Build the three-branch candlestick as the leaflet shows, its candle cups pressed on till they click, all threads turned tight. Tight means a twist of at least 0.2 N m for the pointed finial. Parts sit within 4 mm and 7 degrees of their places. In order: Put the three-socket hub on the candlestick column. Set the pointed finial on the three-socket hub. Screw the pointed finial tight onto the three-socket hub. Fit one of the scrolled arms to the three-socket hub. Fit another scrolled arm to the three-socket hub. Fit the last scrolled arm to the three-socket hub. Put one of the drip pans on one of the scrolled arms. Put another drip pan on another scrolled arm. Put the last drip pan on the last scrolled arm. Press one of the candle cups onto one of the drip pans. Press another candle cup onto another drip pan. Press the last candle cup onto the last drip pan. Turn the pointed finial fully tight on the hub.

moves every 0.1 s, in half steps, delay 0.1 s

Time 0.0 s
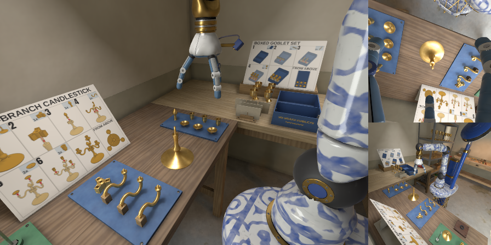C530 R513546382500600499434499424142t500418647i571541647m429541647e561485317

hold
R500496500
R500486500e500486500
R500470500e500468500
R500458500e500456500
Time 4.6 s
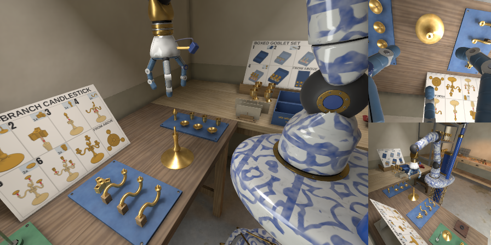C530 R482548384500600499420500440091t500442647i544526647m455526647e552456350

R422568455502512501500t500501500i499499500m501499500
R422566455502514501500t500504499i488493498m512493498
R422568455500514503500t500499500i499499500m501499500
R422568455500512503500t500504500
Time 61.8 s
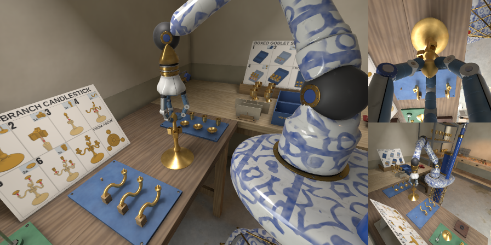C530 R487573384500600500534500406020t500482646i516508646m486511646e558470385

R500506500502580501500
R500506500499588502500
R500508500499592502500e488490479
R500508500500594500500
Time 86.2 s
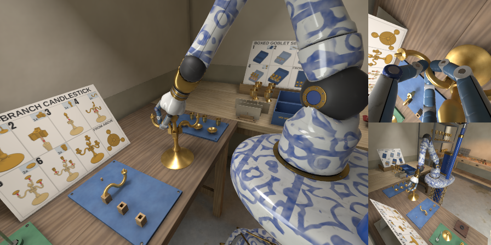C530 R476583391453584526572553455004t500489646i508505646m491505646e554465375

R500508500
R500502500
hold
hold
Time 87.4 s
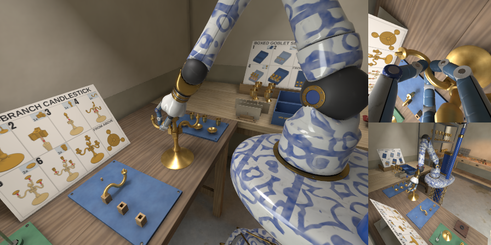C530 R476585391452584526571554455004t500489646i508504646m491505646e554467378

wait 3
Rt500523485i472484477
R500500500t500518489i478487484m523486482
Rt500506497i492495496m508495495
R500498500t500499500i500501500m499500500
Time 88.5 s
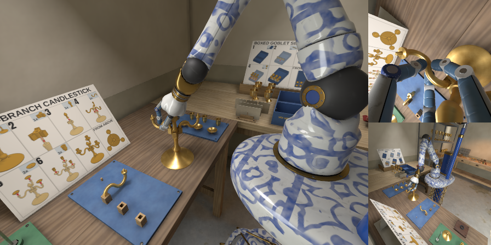C530 R476584390452584526571554455009t500486647i510506647m489506647e555466377

R505464496t500489500i513507499m490506499
R503454500498502499500t500487500i517509499m486509499
R498438496498512499500t500491501i511506501m489507501
R490428490500524500500i504503501m495503501e517470424
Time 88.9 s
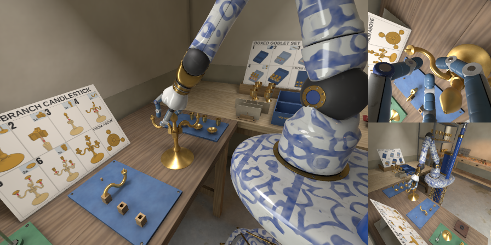C530 R477577390453584526571554455030t500477646i520511646m480511646e557460366

R472438466498542499500e499488456
R453462441495562497500
R437494419495572497500m501499500
R432524412498570496500
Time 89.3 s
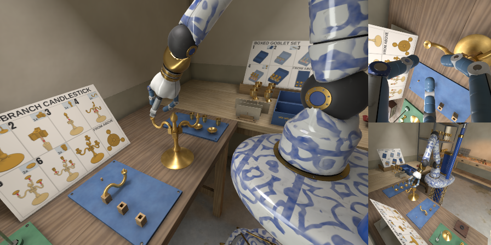C530 R472565384463585537556553436040t500472647i524514647m475515646e556457355

R431544413498566499500
R430550415498564499500
R433550414497562498500
R435548415496562499500
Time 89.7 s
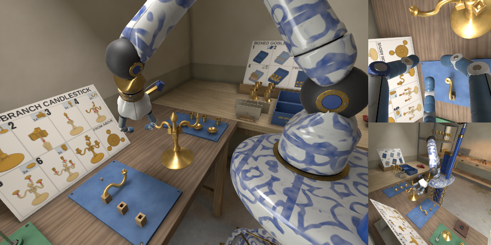C530 R458572366487586548519550416040t500472647i524514647m476514646e529470359

R437552419497562500500
R439560423497562500500
R449568437497556500500
R462574457498550503500
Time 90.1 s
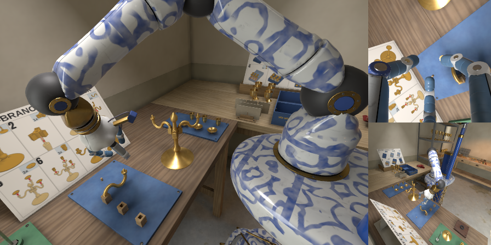C530 R446583349511588547480548415040t500472647i524514647m476514646e505491350

R477566477498536503500
R488550489498522503500
R496528499499510502500
R499510502
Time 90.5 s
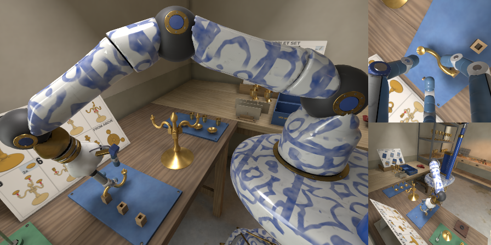C530 R441597342524588541457547423040t500472647i524514647m476514646e495508343

hold
hold
hold
hold
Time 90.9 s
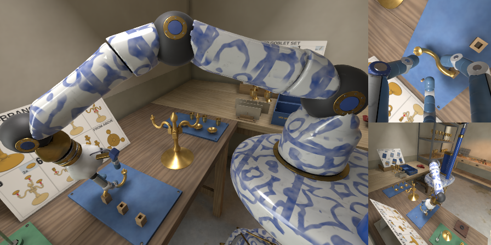C530 R441598342524588540456547424040t500472647i524514647m476514646e495509343

R499498502
hold
R500498500
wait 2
R500512500t500502500i499499500
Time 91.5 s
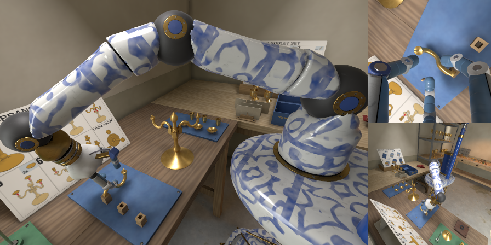C530 R441598342524588540456547424040t500472647i524514647m476514646e495508343

R500528500500502500500t500506500i496497500m504498500e495520507
R500542500
R500546500t500506500i496497500m504498500
R500540497t500506500i496498500m504498500
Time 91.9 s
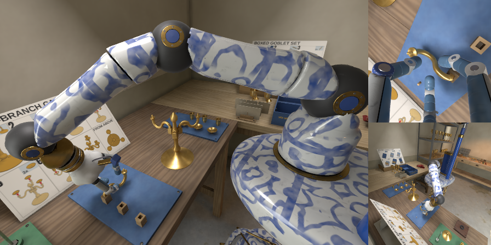C530 R441604342525588540455547424031t500478647i521512647m479512646e494512344

R498528499t500505500i496498500m504498500
R499514502t500506500i496498500m504498500
Rt500505500i496498500m504497500
Rt500505500i496498500m504497500
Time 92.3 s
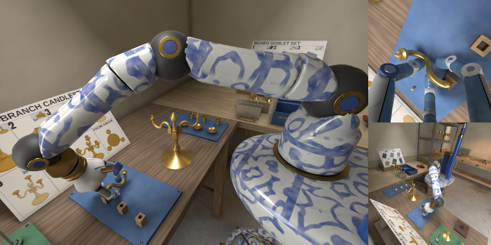C530 R440610342524588540455547424020t500484647i517510647m483510646e493516343

Rt500506500i496497500m504497500
Rt500506500i496497500m504498500
Rt500500499i495497500m504498500
R501500498i495498500m504498500
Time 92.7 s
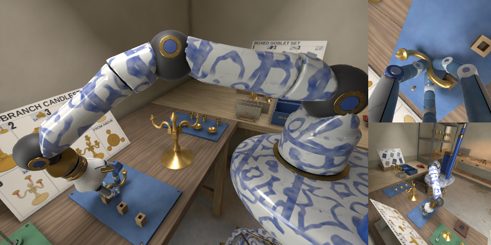C530 R441609342524588540455547424010t500489648i512507647m487507647e493516343

Ri495498500m505497500
Rt500506498i495497497m505497497
Rt500516493i484491489m517491489
Rt500524486i474485478m527485478
Rt500525484i471484475m530483475
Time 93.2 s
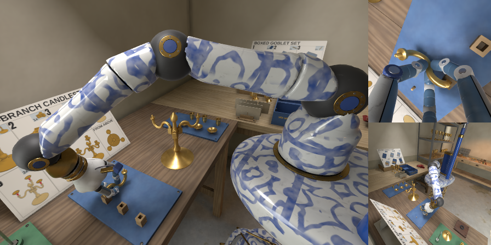C530 R441610342524588540455547424005t500490646i509505646m490506647e493516343

Rt500521487i475486480m526485479
R500494500t500519489i478487483m524486482
R500488500t500521487i475485480m526484479
R500480500t500520488i476486481m525485480
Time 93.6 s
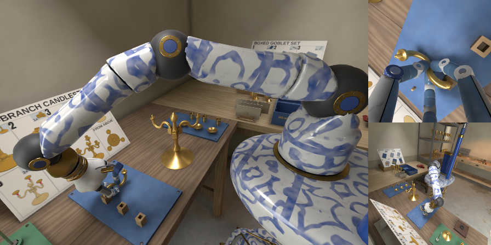C530 R441609342524588540455547424004t500490646i508505646m490506646e493516343

R500474500t500517490i480488485m521487484
R498464499t500518490i479488484m522486483
R501458498500504500500t500520488i476486481m525484480
R509456504500524500500t500522486i474485478m528483477
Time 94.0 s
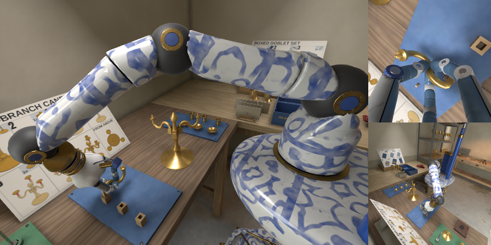C530 R441604342524588540455547424005t500490646i508505646m490506646e494513344

R519458511500546500500t500524485i472484477m529482476
R532460517500564500500
R541464521500576500500m529482475
R548468526500582500500
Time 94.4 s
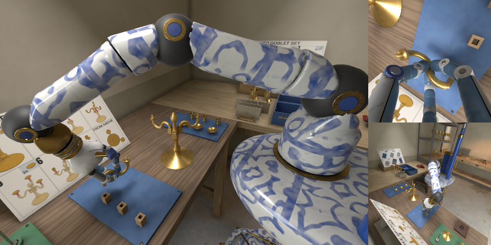C530 R444596343534588532435547440004t500491646i508505646m490506646e495509346

R549468527498582499500e525472559
R552470527498582499500e530466562
R552470527500584497500e540460562
R554470528500584497500e548452560
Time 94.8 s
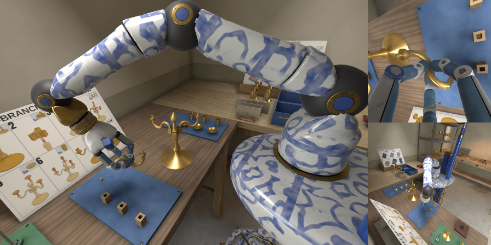C530 R455589348546588507413547486004t500491646i508505646m490506646e500502357

R554470528498582499500e557446559
R555470526498582499500
R555470526498582499500
R555470526498582499500
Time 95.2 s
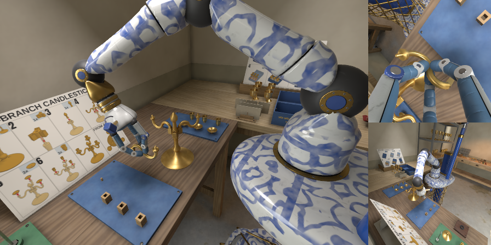C530 R466583352543588480420547538004t500491646i508505646m490506646e512491369

R557470527496584499500
R556474532496584499500
R556482539498582499500
R554492545498576499500
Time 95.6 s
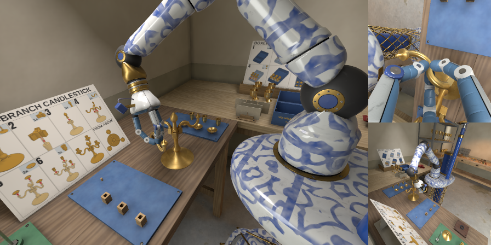C530 R476577357524588458455548575004t500491646i508505646m490506646e529477375

R547498548497566500500
R536504542498550499500
R523506530500534500500
R511504515500516500500
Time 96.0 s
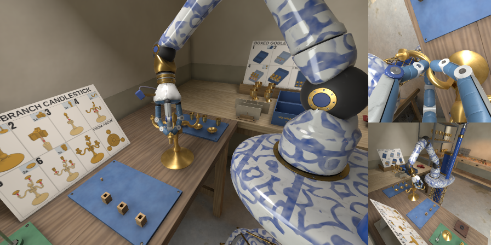C530 R485576366502587451495549587004t500491646i508505646m490506646e543469375

hold
hold
hold
R500500503497500498500
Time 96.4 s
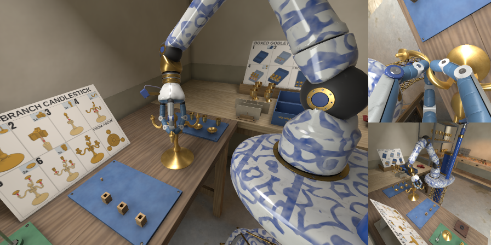C530 R486577368498587451502549587004t500491646i508505646m490506646e544469375

R499502509492500494500
R498504513489500492500
R498506510491500496500
R499510504e499514519
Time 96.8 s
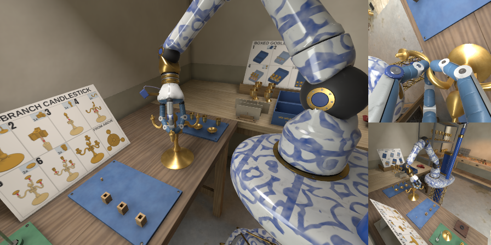C530 R486578370502584446504554584004t500491646i508505646m490506646e543471378

R503510500498500499500t499523485i473485478m529481474
R501510498
R500510500
R500512500
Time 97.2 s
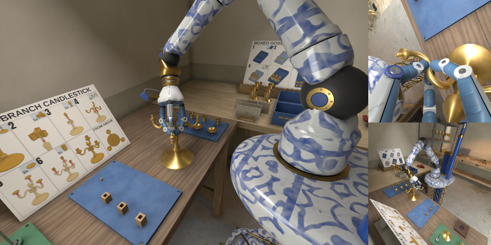C530 R486580370502583445504555583004t500491646i508504646m490506646e542474381

R500512500
R500510500
R502510501
R502510501
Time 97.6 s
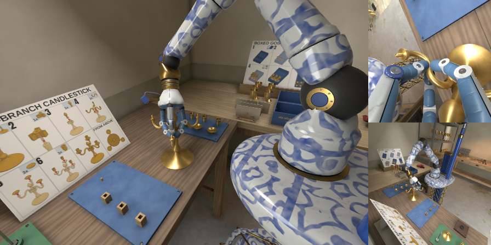C530 R486583370502583445504555583004t500491646i508504646m490506646e541475382

R500508500
R500504500
R500498500
hold
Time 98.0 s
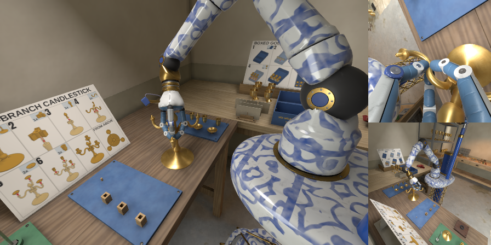C530 R486584370502583445504555583004t500490646i508504646m490505646e540476383

R500498500
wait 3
Rt500512493i485492490m516489489
R500498500t500501500i499500500m501500500
R500496503t500499500i501500500m499500500
R500492503t500499500i501501500m499501500
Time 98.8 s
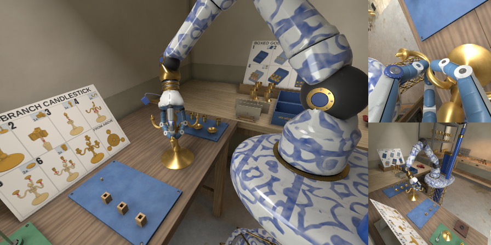C530 R486583370502583445504555583006t500490646i509505646m490506646e541475383

R499484504t500498499i501501499m499500499
R499474504t500498499i502501499m499501499
R500458503t500491500i508505500m493504500
R500448503t500487501i513508500m488507500
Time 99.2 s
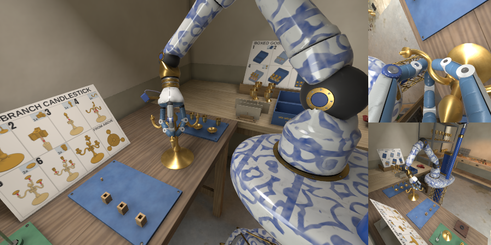C530 R486580371502583445504555583012t500487646i512506646m486508647e542474382

R500462503i511506500m490506500
Rt500494500i506504500m495503500
R500500500
Ri500500501
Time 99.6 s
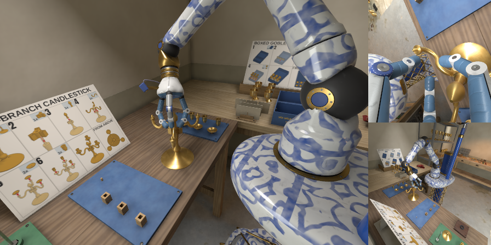C530 R486573372502583445504555583036t500475647i523513646m477513646e544471379

hold
hold
R502466504504486501500t500493500i505503500m495503500
R508432510509468501500t500488500i510506500m490506500
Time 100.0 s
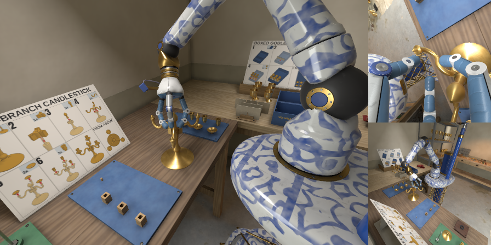C530 R487573372503583445503555583036t500474646i523513647m477513646e544471379

R521426526514448505500t500483500i514508500m486508500
R536442547517434507500i512507500
R552470565519426508500m493504500
R561496574518426510500
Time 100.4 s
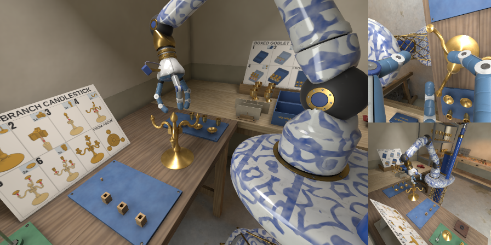C530 R492559379517589458467545583067t500458647i536521647m464521646e546467373

R563514581518426510500t500499500i501501500
R567522583518426510500
R567522583514426512500e538488502
R569522582509426516500
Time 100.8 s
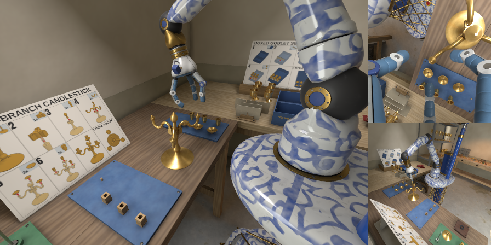C530 R507563399525595483421530554071t500456647i538522647m462522646e553464373

R568524584507426517500
R568530581506426519500
R562546572503424519500
R554566562503426519500
